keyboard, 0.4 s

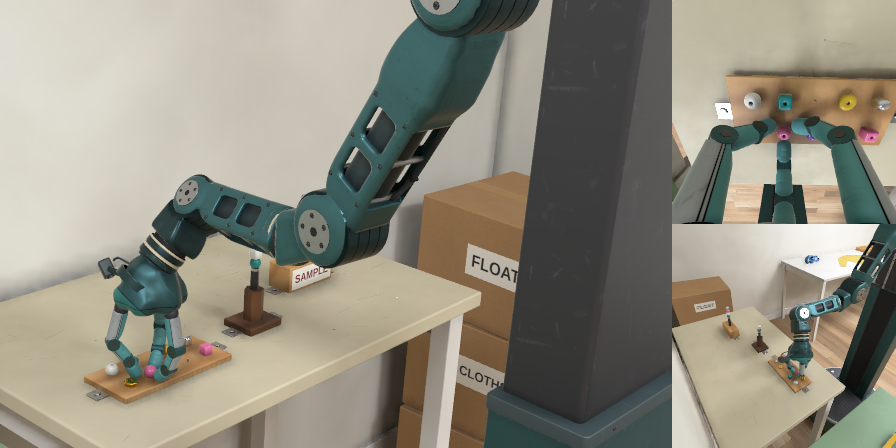R -211 713 1397, 0 100 0, 93 0 37, 22, tips 0 -20 153, 17 10 153, -17 10 152. Base. Camera 740, 2 33 94, 100 -7 0

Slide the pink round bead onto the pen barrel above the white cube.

> x10 thumb 0 5 0 index -5 -3 0 middle 4 -2 0
